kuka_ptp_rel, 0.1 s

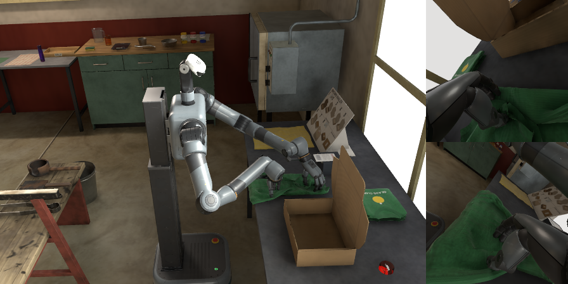R joints 7 47 -22 123 70 -73 -38, 446 -150 18, 1 2 -100, 21 98 2, 43, tips 17 17 123, 26 76 125, 6 76 125, -15 76 121. L joints 57 8 -55 62 45 -53 9, 650 -132 23, 0 0 -100, -66 75 0, 43, tips 17 -17 124, 26 -75 125, 6 -76 125, -15 -76 121. Torso joints 633. Base. Camera 170 -1769 1210, 0 88 -48, 100 -2 -4

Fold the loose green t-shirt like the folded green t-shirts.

R: PTP_REL {A1 0.53, A2 0.01, A3 0.39, A4 -1.10, A5 1.03, A6 -0.23, A7 -0.96}
R: GRIP(43.6)
L: PTP_REL {A1 0.92, A2 -1.03, A3 0.08, A4 -2.27, A5 0.38, A6 0.63, A7 -0.17}
L: GRIP(38.9)
